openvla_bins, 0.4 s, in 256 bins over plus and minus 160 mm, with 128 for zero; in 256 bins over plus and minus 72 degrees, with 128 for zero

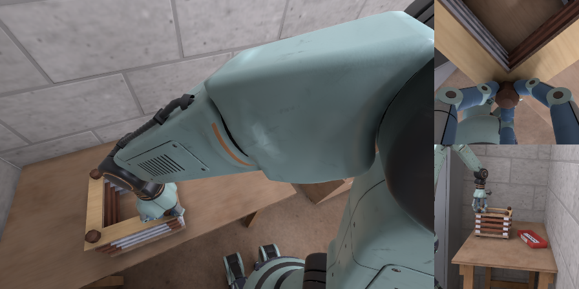R -140 181 489, -1 61 80, 77 -50 39, 22, tips 0 -19 145, 17 9 146, -16 10 145. Base. Head -13 53. Camera 681, 0 -61 -80

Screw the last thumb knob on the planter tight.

128 128 128 128 142 146 13 128 128 128 128 128 128 128 128 128 128 128 128 128 128
